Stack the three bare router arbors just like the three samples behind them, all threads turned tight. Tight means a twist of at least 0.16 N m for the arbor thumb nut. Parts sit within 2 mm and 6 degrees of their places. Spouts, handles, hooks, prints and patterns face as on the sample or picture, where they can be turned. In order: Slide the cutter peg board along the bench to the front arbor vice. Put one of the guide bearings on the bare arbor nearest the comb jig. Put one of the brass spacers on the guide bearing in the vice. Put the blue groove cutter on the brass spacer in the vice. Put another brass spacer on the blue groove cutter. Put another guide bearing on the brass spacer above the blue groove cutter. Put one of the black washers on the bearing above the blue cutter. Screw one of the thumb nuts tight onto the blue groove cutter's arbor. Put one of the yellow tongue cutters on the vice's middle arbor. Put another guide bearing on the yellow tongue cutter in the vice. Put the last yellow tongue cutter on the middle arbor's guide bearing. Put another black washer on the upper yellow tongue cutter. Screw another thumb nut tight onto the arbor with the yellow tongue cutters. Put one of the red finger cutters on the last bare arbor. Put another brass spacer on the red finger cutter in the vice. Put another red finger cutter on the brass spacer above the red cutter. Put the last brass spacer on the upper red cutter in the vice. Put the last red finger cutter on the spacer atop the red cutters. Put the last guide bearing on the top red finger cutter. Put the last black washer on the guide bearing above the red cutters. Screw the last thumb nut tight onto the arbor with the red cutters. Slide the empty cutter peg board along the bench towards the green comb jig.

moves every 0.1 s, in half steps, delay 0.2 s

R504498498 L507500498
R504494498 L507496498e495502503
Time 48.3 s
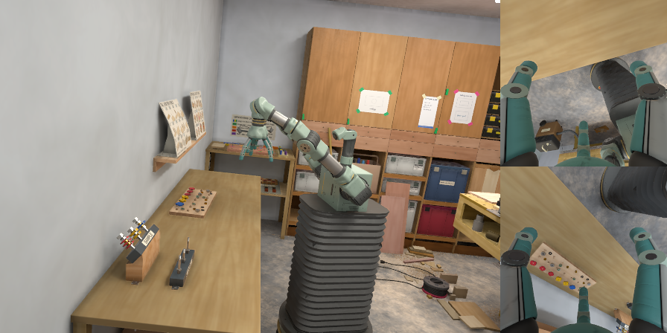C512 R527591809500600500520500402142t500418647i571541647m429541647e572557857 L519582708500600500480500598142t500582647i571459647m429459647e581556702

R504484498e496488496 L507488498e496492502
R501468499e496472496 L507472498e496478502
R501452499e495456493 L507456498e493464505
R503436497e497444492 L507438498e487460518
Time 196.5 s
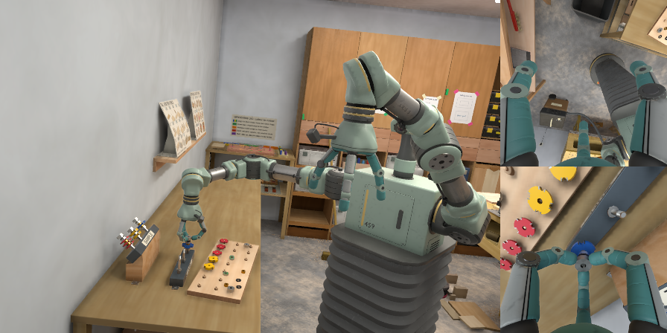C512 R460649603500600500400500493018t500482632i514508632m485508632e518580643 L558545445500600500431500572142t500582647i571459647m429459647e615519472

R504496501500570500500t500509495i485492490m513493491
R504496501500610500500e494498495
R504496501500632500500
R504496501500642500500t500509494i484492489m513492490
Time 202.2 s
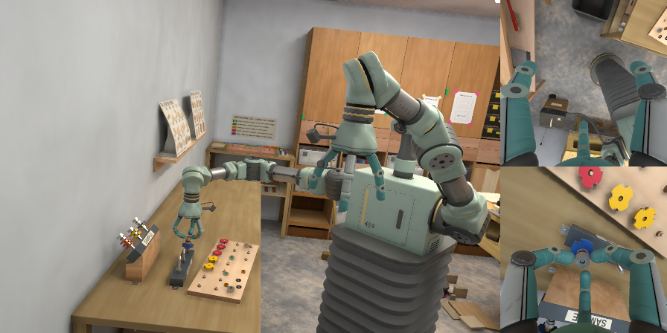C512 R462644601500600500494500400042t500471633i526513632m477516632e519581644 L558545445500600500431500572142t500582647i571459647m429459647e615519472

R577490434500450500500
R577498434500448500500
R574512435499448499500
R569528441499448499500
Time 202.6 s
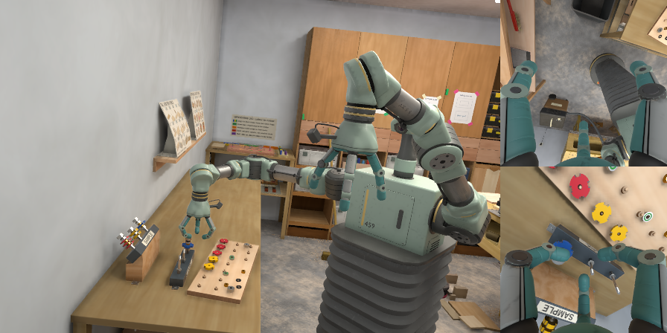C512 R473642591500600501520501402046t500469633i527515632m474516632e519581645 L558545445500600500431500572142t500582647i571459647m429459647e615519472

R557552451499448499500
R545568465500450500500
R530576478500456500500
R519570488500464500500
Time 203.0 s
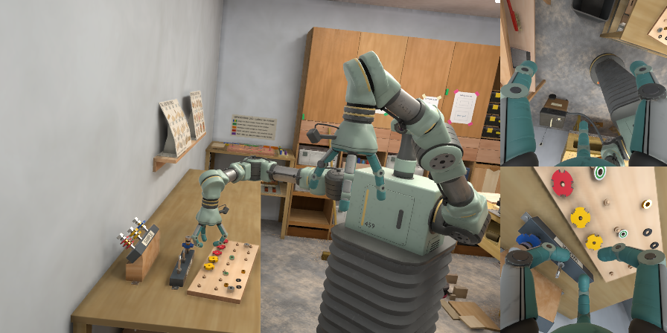C512 R481647584500600500543500410046t500469633i527515632m474516632e518583643 L558545445500600500431500572142t500582647i571459647m429459647e615519472

R511548494
R505526497
hold
hold
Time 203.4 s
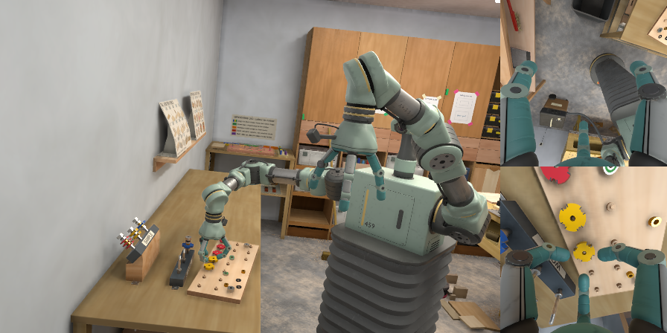C512 R484658581500600501559500419046t500469633i527515632m474516632e518586642 L558545445500600500431500572142t500582647i571459647m429459647e615519472

hold
hold
R503510500
R501522499
R503532500
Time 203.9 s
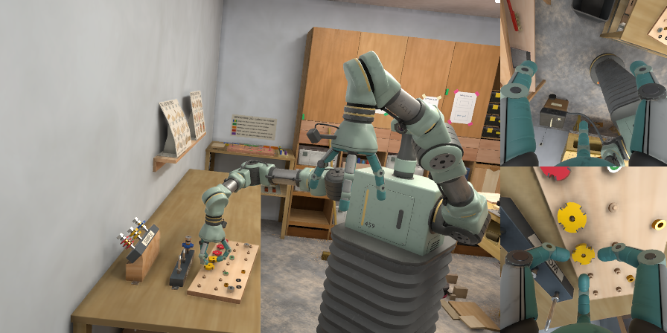C512 R484659581500600500560500420046t500469633i527515632m474516632e518586642 L558545445500600500431500572142t500582647i571459647m429459647e615519472

R503532500
R503526500
R503518500
R503510500499500501500
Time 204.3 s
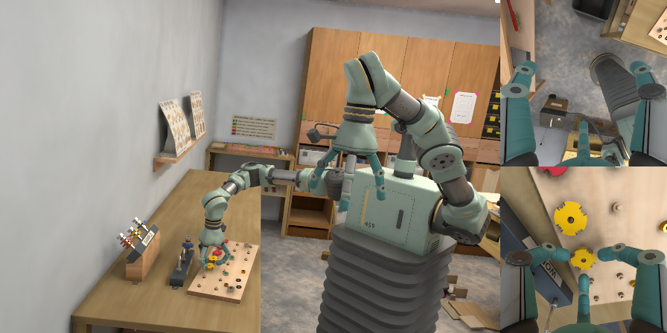C512 R484663581500600500560500420046t500469633i527515632m474516632e517588641 L558545445500600500431500572142t500582647i571459647m429459647e615519472

hold
hold
hold
hold
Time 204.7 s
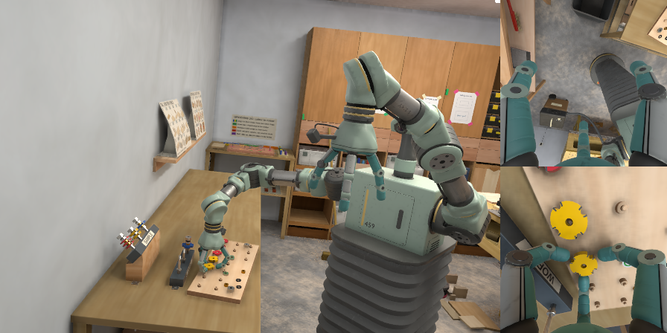C512 R484666581500600500560500420046t500469633i527515632m474516632e517588641 L558545445500600500431500572142t500582647i571459647m429459647e615519472

Rt500503500i495498500m504497500
hold
Rt500504500
Rt500505500i496498500m504498500
Rt500505500i496498500m501500500
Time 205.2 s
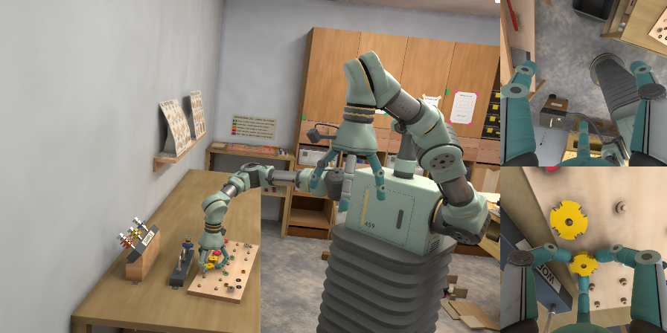C512 R484666581500600500560500420038t500473633i523513633m477513633e517588641 L558545445500600500431500572142t500582647i571459647m429459647e615519472

Rt500501500i500500499
Rt500504497i492496496m508495496
Rt500509494i486491490m515491490
Rt500510494i485491491m515491490
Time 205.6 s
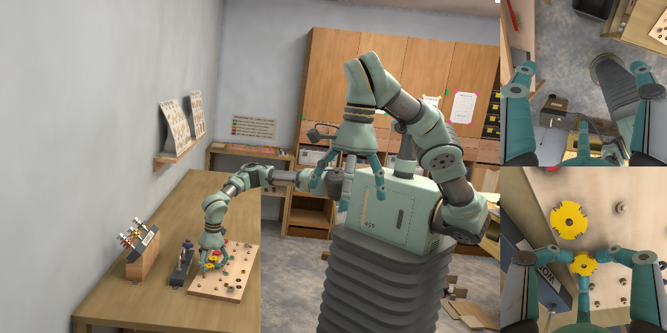C512 R484665581500600500560500420036t500475633i522513632m478513633e517588641 L558545445500600500431500572142t500582647i571459647m429459647e615519472

Rm514492491
R503490500
R504480501i487493492
R503456500
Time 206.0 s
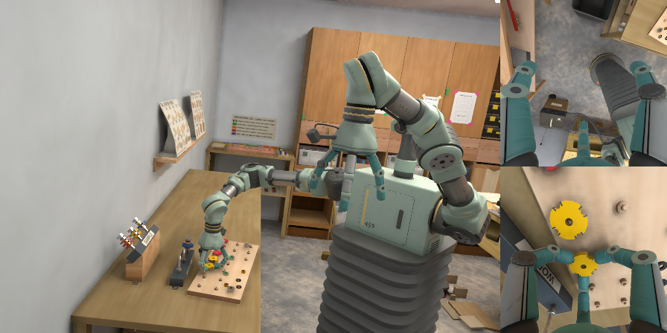C512 R484665581500600500560500420033t500476632i521512631m479512631e517588641 L558545445500600500431500572142t500582647i571459647m429459647e615519472

R501426501500498500500
R492400501500494500500
R479382503500490500500i486492492m514492492
R456388501500488500500t500511494i484491490m516491490
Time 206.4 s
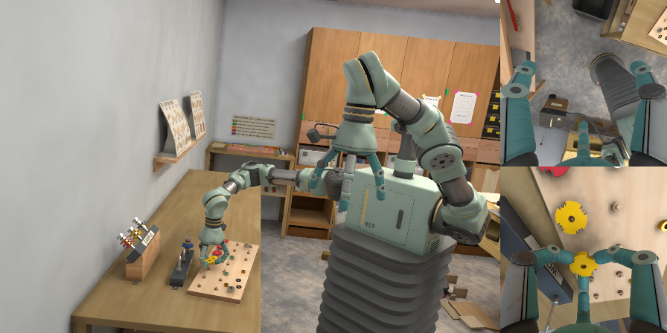C512 R483657581500600500560500420033t500476632i521512631m479512631e518585642 L558545445500600500431500572142t500582647i571459647m429459647e615519472

R431412506500488500500t500512492i482490488m518490488e480478469
R407444506500488500500t500513492i481489487m519489487
R390474507500488500500m519489488
R398498506500490500500
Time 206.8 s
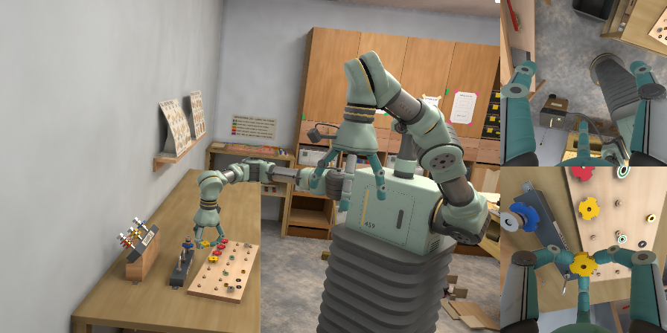C512 R472642582500600500566500425032t500476631i521512631m479512631e516582640 L558545445500600500431500572142t500582647i571459647m429459647e615519472

R427518504
R459522504
hold
R496506502500498503500
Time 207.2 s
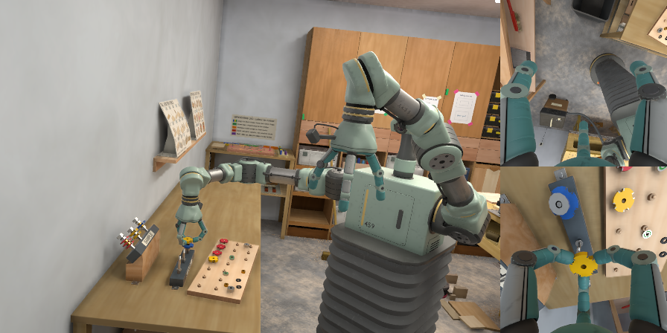C512 R460645583501600500568499427032t500476631i521512631m479512631e512583632 L558545445500600500431500572142t500582647i571459647m429459647e615519472

R503498500
hold
hold
hold
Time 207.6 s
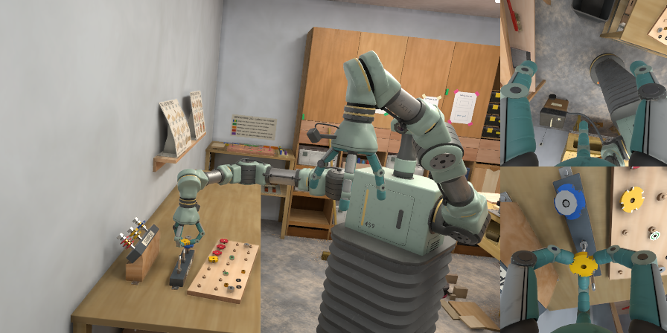C512 R460645583500600500569500428032t500476631i521512631m479512631e512583632 L558545445500600500431500572142t500582647i571459647m429459647e615519472

R503500500
R503504500
R504506501
R504508501
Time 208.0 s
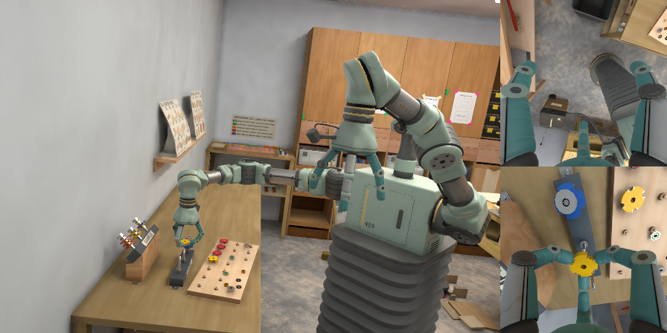C512 R460646583500600500569500428032t500476631i521512631m479512631e512583632 L558545445500600500431500572142t500582647i571459647m429459647e615519472

R504510501
R503510500
R504510498
R504510498500500500500
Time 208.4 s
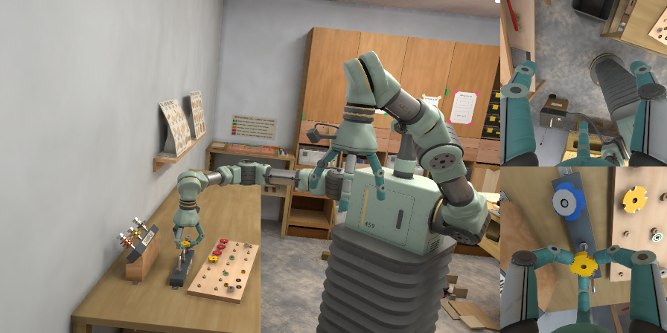C512 R460648583500600500569500428032t500476631i521512631m479512631e512584632 L558545445500600500431500572142t500582647i571459647m429459647e615519472

R504512498
R503512500
R503510500
R504510501
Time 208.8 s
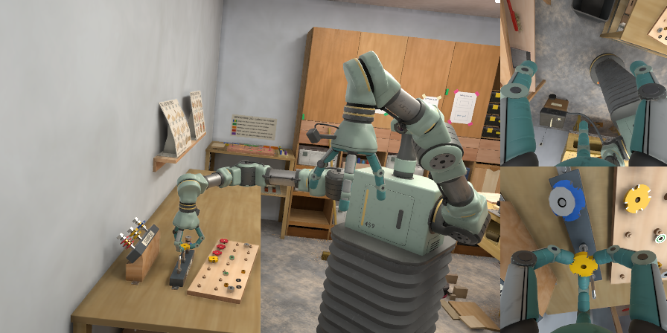C512 R460650583500600500569500428032t500476631i521512631m479512631e512585631 L558545445500600500431500572142t500582647i571459647m429459647e615519472

R504510501
R504510501
R503510500
R503510500
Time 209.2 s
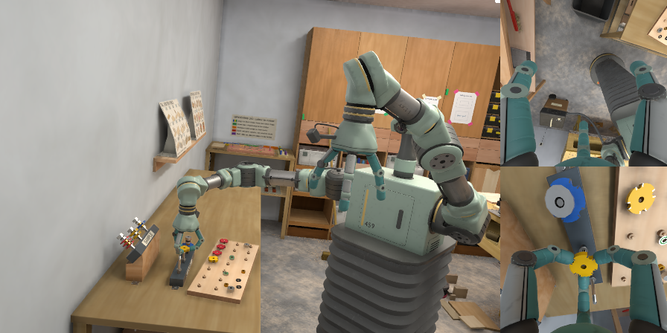C512 R460652583500600500569500428032t500476631i521512631m479512631e512586631 L558545445500600500431500572142t500582647i571459647m429459647e615519472

R503512500
R503512500
R504512501
R504510501
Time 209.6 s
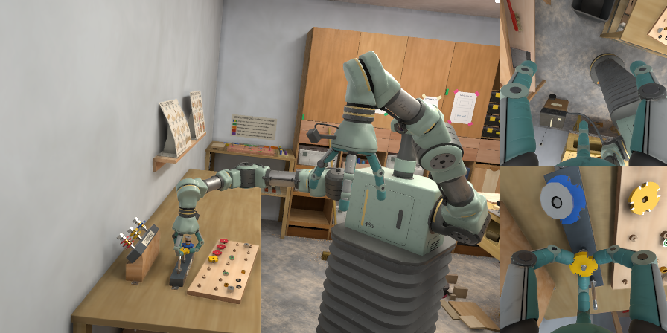C512 R460655583500600500569500428032t500476631i521512631m479512631e512587631 L558545445500600500431500572142t500582647i571459647m429459647e615519472

R503510500
R503510500
R503510500
R503510500
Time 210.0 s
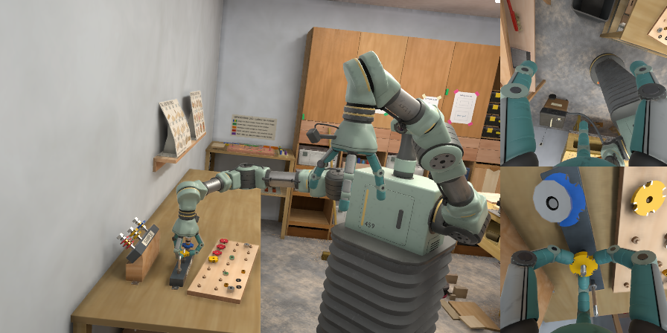C512 R460657583500600500569500428032t500476631i521512631m479512631e512588631 L558545445500600500431500572142t500582647i571459647m429459647e615519472

R504510501
R504512501
hold
R504504498
